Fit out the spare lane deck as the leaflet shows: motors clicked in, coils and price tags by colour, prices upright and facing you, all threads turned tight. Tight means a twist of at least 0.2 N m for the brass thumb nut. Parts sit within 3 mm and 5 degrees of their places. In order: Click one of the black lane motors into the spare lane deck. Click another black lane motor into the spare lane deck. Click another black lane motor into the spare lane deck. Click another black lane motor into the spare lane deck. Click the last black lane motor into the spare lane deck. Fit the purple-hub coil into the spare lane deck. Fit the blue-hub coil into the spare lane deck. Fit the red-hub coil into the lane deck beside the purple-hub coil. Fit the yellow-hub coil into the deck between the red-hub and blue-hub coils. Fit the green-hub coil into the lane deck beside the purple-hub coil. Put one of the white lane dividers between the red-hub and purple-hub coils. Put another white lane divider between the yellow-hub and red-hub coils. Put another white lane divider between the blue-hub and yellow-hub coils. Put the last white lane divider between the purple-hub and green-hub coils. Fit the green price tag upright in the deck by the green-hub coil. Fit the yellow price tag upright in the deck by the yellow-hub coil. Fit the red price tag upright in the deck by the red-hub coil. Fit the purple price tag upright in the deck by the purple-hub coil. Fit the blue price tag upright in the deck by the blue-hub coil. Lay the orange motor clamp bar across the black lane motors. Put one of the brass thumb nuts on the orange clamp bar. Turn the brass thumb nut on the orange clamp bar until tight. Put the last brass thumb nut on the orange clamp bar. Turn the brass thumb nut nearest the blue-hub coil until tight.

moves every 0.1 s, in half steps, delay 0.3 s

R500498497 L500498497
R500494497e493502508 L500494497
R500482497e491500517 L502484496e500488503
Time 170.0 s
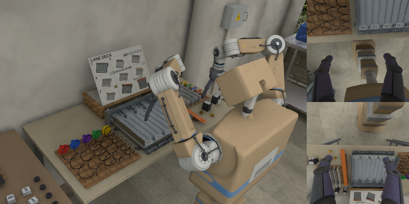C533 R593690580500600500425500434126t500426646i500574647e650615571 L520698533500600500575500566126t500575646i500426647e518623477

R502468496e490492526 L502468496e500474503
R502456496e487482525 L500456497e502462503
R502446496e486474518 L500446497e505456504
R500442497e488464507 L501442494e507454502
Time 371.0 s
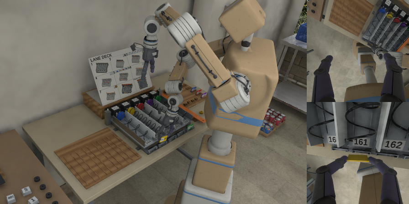C533 R535757560485598486571521567050t500467646i500533646e558659615 L503649534500600500530500595126t500575646i500426647e530575485

R500516500
R500516500501500502500
R500512500
R498506504
R499500508
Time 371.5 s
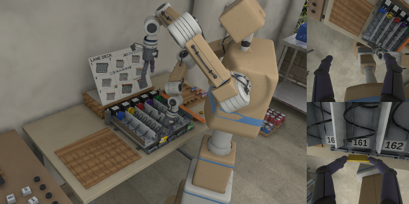C533 R535759560484598487571521567050t500467646i500533646e559661614 L503649534500600500530500595126t500575646i500426647e530575485

R504498512502502499500
R509500511503500498500
R506502505510500490500
R500506497516500485500
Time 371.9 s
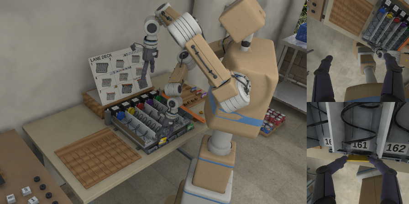C533 R534761561484598487571521567050t500467646i500533646e559661614 L503649534500600500530500595126t500575646i500426647e530575485

R497508492519500483500
R498510491518500481500
R499508493511500489500
R502508496
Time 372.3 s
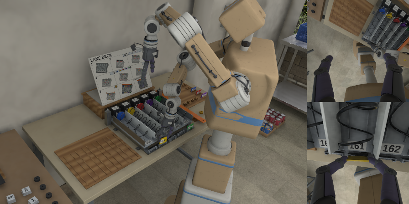C533 R534762562491599494573510568050t500466646i500533646e558661605 L503649534500600500530500595126t500575646i500426647e530575485

hold
R503500500
hold
hold
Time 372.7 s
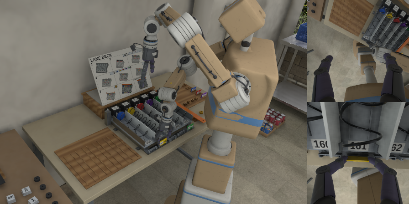C533 R534765561498600501573500568050t500466646i500533646e558662597 L503649533500600500530500595126t500575646i500426647e530575485

Rt500514497i500481495
R503496500t500505499i500493499
Rt500499500i500501500
R503492500t500497500i500503500
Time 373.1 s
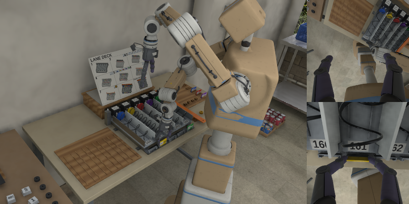C533 R534765561498600501573501568050t500466646i500533646e558662597 L503649534500600500530500595126t500575646i500426647e530575485

R503476500t500495500i500504500
R502454503t500494500i500505500
R504426512t500496500
R507406522t500499500i500502500
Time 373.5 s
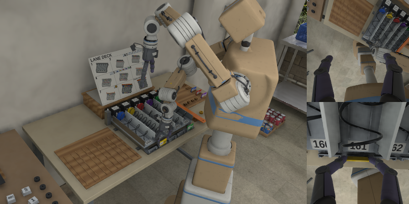C533 R534764561498600501573501568055t500464646i500536647e557661598 L503649534500600500530500595126t500575646i500426647e530576485

R511406544
R515424565
R520454591
R526478612500500497500
